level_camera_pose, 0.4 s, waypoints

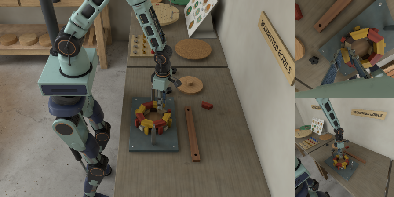R 64 953 965, 1 100 0, -39 0 -92, 25. Base. Camera 1042, 0 69 72, 100 0 0
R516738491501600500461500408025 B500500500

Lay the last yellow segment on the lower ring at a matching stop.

R516738491501600500461500408040
